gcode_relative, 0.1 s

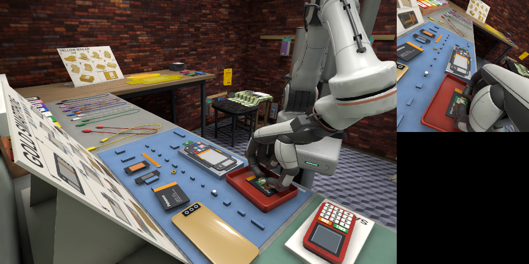R 561 36 6, 10 -5 -99, -48 -88 0, 7, tips 24 46 154, 25 87 156, 9 61 101, -14 58 88, -31 56 79. Base. Camera 1014 154 344, -75 -52 -41, -57 82 -1

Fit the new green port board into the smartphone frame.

G91 G1 X0.0 Y0.0 Z4.3 A0.0 B0.0 C0.0 S7.5
M100 (ring) 0.1 -0.5 1.4
